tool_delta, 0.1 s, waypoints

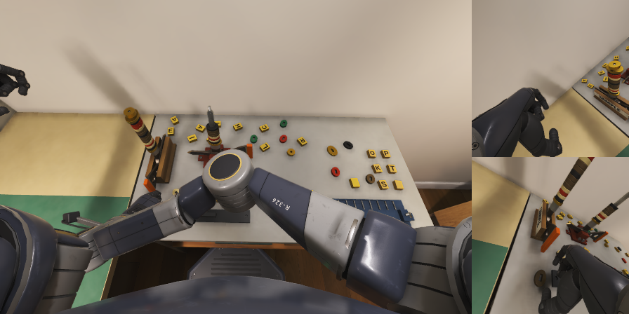R -257 623 156, -6 100 3, 39 0 92, 31, tips 16 15 108, 16 79 108, 6 44 74, -10 40 66, -21 39 60. L -489 335 328, 9 100 -2, -19 0 -98, 26, tips 16 -19 107, 16 -75 108, 6 -44 74, -10 -40 66, -21 -39 59. Base. Head 1 60. Camera 1414, 0 87 50, 100 0 0

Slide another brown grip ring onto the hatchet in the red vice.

R500500499500501501501t500499501i500500500m500500499r500500500l500500500 L500500500500500500501t500500501i500500500m500500500r500500500l500500499 E502499
